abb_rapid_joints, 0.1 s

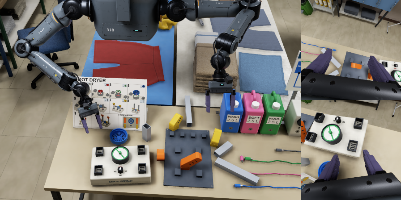R joints 17 56 -66 121 -10 -45 -118, 390 -145 1036, 53 31 -79, 50 -87 0, 62. L joints 30 96 -33 126 -54 -20 -57, 471 451 1295, 61 5 -79, 9 -100 0, 94. Torso joints 678. Base. Camera 1560 209 2383, -72 -4 -69, -6 100 0
T_ROB_R: MoveAbsJ [17.4,55.6,-66.1,120.5,-10.3,-45.4,-118.4], vmax, fine, tool0;
T_ROB_R: g_MoveTo 61.9;
T_ROB_L: MoveAbsJ [30.4,96.0,-33.1,125.9,-53.7,-19.9,-57.0], vmax, fine, tool0;
T_ROB_L: g_MoveTo 94.0;
Set_torso [678.1];
Set_base [0.0,0.0,0.0];

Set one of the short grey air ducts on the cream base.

T_ROB_R: MoveAbsJ [17.0,53.0,-67.8,120.6,-7.7,-47.0,-121.8], vmax, fine, tool0;
T_ROB_R: g_MoveTo 62.5;
T_ROB_L: MoveAbsJ [30.4,96.2,-33.2,125.9,-53.6,-19.9,-57.0], vmax, fine, tool0;
Set_base [0.1,0.2,0.0];
